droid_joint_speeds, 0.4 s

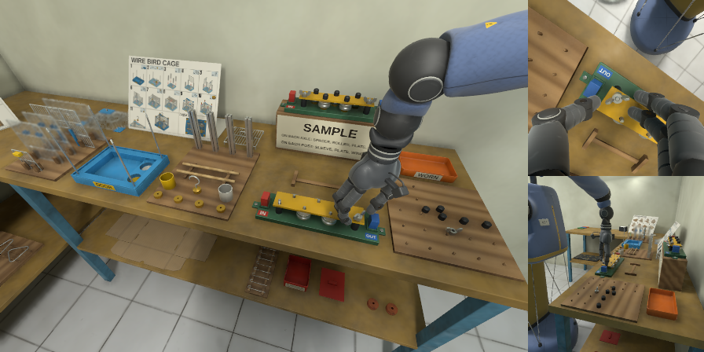R joints 121 27 -115 126 -66 16 62, 593 -60 67, 0 0 -100, -58 82 0, 50, tips 0 -37 177, 15 39 178, -15 32 178. Torso joints 583. Camera 134 26 545, 70 27 -67, 36 -93 0

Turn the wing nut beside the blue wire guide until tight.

[0.00, -0.02, 0.00, -0.01, 0.01, 0.01, -0.09, 0.67, 0.000, 0.000, 0.000, 0.000, -0.003, 0.000, 0.000, 0.003, 0.001, 0.000]
